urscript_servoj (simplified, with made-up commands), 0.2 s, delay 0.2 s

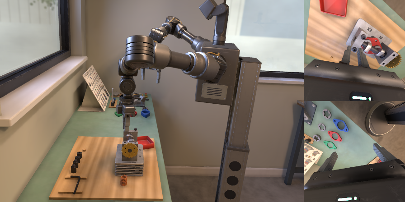R joints 120 32 -113 124 -71 17 -67, 446 -218 1146, 0 0 -100, -92 39 0, 110. L joints 111 49 -126 124 -66 1 -166, 429 337 1034, 0 0 -100, -54 84 0, 21. Torso joints 850. Base. Camera 88 1431 1533, 19 -93 -30, -97 -22 6
right: servoj([2.0907, 0.5605, -1.9721, 2.1570, -1.2362, 0.2993, -1.1766])
right: rq_move(0)
left: servoj([1.9407, 0.8475, -2.2057, 2.1612, -1.1434, 0.0111, -2.8975])
left: rq_move(206)
set_torso([0.850])
set_base([0.000, 0.000, 0.0000])

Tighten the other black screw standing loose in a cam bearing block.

right: servoj([2.0901, 0.5608, -1.9723, 2.1574, -1.2359, 0.2984, -1.1764])
left: servoj([1.9648, 0.8508, -2.1973, 2.1711, -1.1593, 0.0339, -2.7971])
set_base([0.000, 0.000, -0.0002])
